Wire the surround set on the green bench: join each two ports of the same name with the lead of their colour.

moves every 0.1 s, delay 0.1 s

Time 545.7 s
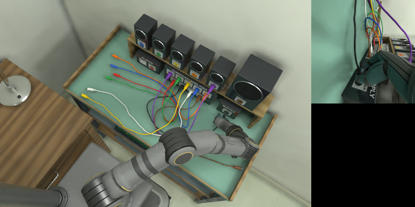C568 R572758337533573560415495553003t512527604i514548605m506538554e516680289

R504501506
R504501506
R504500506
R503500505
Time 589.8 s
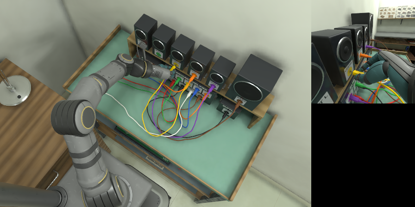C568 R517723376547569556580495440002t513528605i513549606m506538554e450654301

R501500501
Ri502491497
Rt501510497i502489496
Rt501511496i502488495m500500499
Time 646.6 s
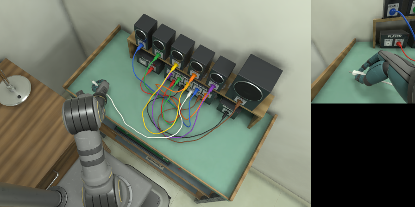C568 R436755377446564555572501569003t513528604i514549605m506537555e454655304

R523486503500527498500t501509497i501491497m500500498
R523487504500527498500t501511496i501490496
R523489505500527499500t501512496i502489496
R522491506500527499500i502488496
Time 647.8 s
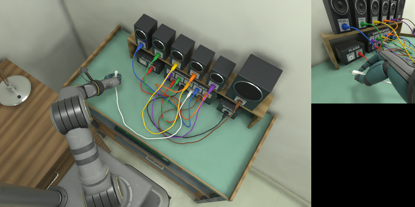C568 R459749384510565576599498488003t513528604i514549605m506537554e446658305

R521509513500526499500
R522510514500526499500
R524511516500526499500
R526513517500524499500
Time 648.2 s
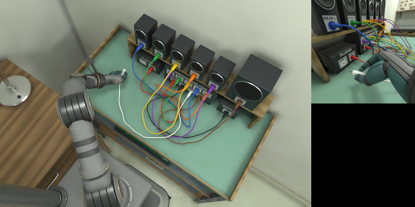C568 R466752388532565569592496460003t513528604i514549605m506537554e446667312

R527514518500521499500
R529514517500515499500
R528513516
R525510515501504500500
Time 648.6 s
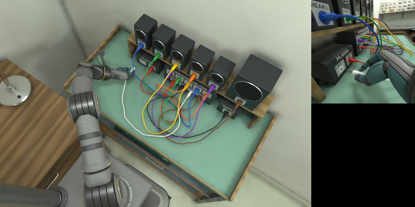C568 R474756393547564561582495442003t513528604i514549605m506537554e447681319

R519506513
R512503509
R506501505m500500501
hold
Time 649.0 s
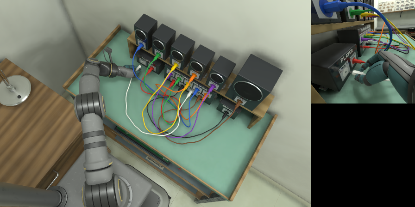C568 R481758398549564559579496439003t513528604i514549605m506537554e450687322

hold
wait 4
R500500500
hold
hold
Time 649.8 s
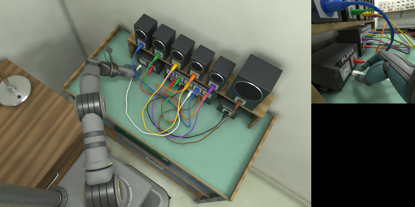C568 R481759398549564560579496439003t513528604i514549605m506537555e450687322

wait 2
R501500501
R502501502
R503501503
R504500504
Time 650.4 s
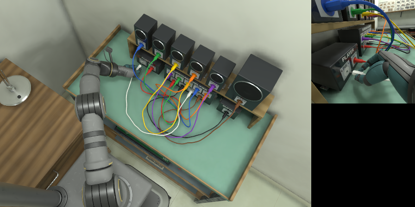C568 R481759398549564559579496439003t513528604i514549605m506537555e450688322

R504499504
R504499504
hold
hold
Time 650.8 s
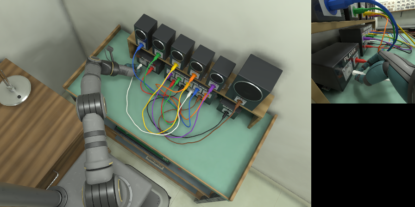C568 R482759400549564559579496439003t513528604i514549605m506537555e451689322

hold
hold
R501500500
hold
R502500501
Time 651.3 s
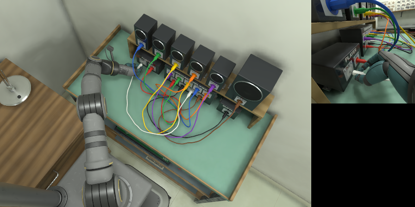C568 R482759400549564559579496439003t513528604i514549605m506537555e451690322

R504500503
R505499505
R506499506t500506498
R505499505t501507498i501493498m500500499
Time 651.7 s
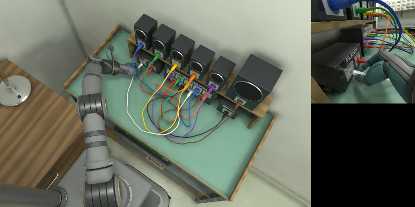C568 R483759401549564559579496439003t513528604i513549605m506537555e451691323

Rt501509497i501492497
Rt503509497i502490496m500500498
Rt503510497i502489496
Rt503511496i502488495
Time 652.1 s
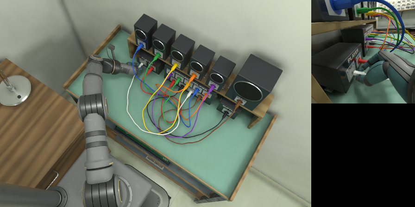C568 R483759401549564559579496439002t512529603i513549605m506538554e452691323

Ri502488496
R502500502
R502500503t504511497
hold
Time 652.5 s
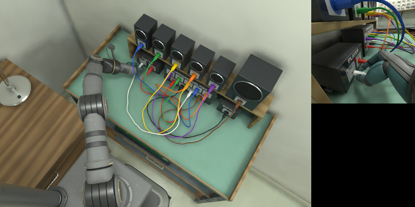C568 R483759402549564559579496439001t512529603i514549605m506537553e452691323

R502500503
R502500503500500500500
hold
hold
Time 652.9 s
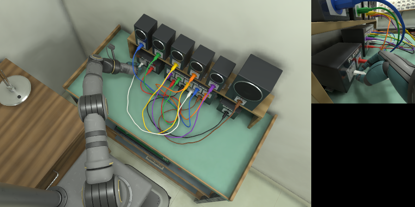C568 R483759402549564559579496439001t512530603i514549605m506537553e452692323

hold
R502500504t504513495i502484494
R502501505500501500500t505520491i504477489
R503501507500502500500t505521491
R504502508t505522490i505475488
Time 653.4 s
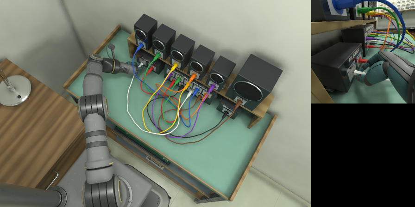C568 R483759402549564559579496439001t512530603i513549605m506537553e451693323

R504501509t505521491
R504501509500501500500i505476488
R504500509
R505500510
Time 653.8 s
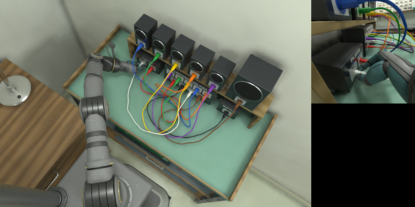C568 R483759403551564558578495437000t512531603i513550606m506537553e452697323

R505500509501500500500t504520491i505474487
hold
hold
hold
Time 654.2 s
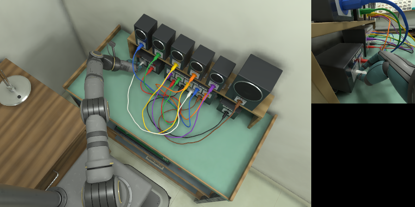C568 R484759404551564557577495436000t509533602i513551606m506537553e452699324

hold
hold
R502501503
R501501501
R499500498
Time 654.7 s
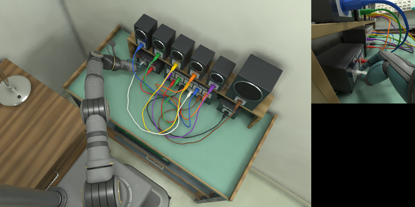C568 R484758404552564557577495436000t508533602i513551606m506537553e452699324

R498500497
hold
R499499498
hold
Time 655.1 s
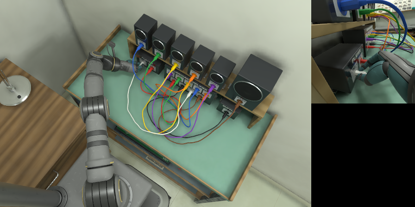C568 R483758404551564558577495436000t510533602i514550606m506537553e451697323

hold
hold
Rt504520491
Rt503515494i503480492
Rt501505498i501493498
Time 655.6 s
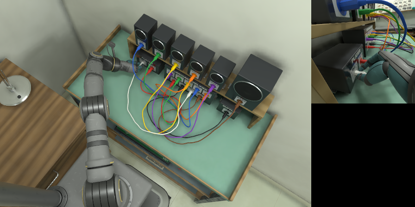C568 R483758403551564558577495437000t510532603i514550606m506537553e451696323

R500500499t501500500i500501500
Rt501499500i501501500
R500499499t501498500i500501500
R500494498t500498500i500501500
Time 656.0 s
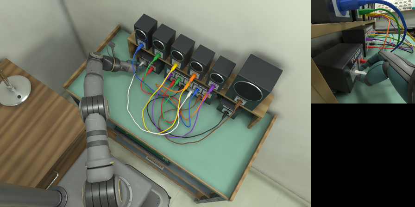C568 R483758403551564558577495437002t510530603i514553606m506537553e451696323

R498488497t501494500i500505499m500500501
R493483498500499501500t501493501i499506499m500499505
R487481499500497501500t502493501i499504499m500498506
R475481500500494500500i499502500m499499506e488482495
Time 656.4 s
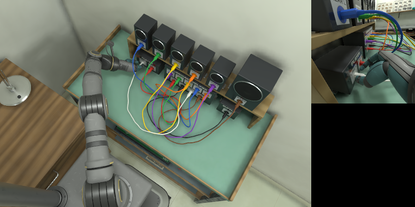C568 R482755403551564558578496437009t511525603i513557605m506537555e451693323

R464480500500491500500m499500505e482479492
R457475493500488500500m500500502
R455469484500486500500m500500502
R456464475500485500500m500501502
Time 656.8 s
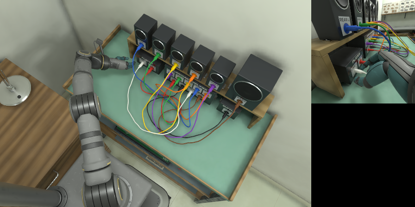C568 R471748403544564563584496445012t512522604i513558605m505536561e447686321

R457461469500485500500
R458460467500485500500
R460460466499485500500
R463463468499486500500
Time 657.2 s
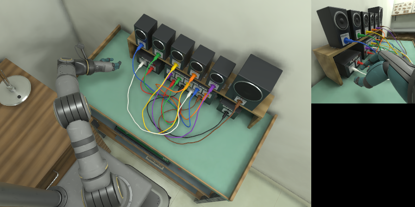C568 R456736394533564570592496460013t512522604i513558605m505537562e443668312

R468467471499488500500
R475475478500491500500
R483482485500493500500
R491490491
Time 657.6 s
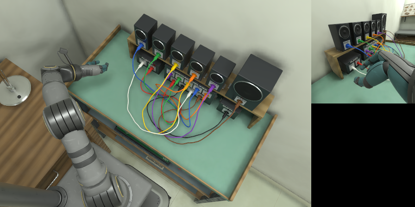C568 R446726385524564573596495473013t512522604i513558605m505537562e443656302

hold
hold
hold
R501499500
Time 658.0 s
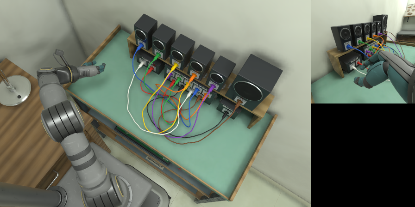C568 R444724384522564574597495475013t512522604i513558605m505537562e443654299

hold
hold
hold
hold
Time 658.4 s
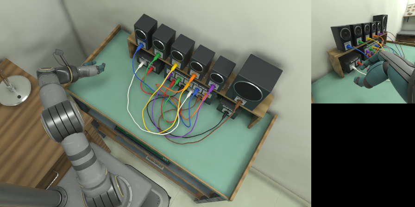C568 R444724384522564574597495475013t512522604i513558605m505537562e443654299

hold
hold
hold
hold
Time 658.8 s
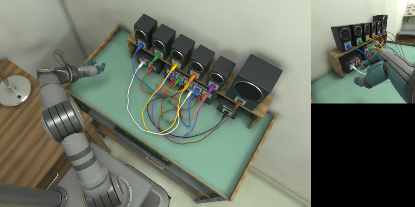C568 R444724384522564574597495475013t512522604i513558605m505537562e443654299

done
